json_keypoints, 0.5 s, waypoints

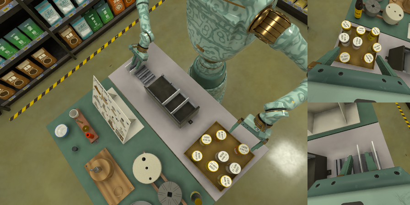R 455 -268 88, 67 0 -75, 0 -100 0, 36. L 359 488 237, 60 4 -80, 8 -100 1, 110. Base. Camera 656 395 1173, -11 -33 -94, -76 64 -13
{"right": {"points": [375.1, -268.7, 177.3, 454.9, -240.4, 87.8, 454.9, -296.3, 87.6]}, "left": {"points": [287.0, 483.0, 332.8, 364.0, 423.6, 237.1, 353.1, 553.2, 236.2]}, "base": [0.0, 0.0, 0.000]}

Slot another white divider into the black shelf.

{"right": {"points": [389.9, -268.3, 144.5, 469.4, -239.5, 54.9, 469.9, -295.3, 54.8]}, "left": {"points": [287.2, 483.1, 332.6, 364.2, 423.7, 236.9, 353.3, 553.3, 236.0]}, "base": [0.1, 0.0, 0.000]}
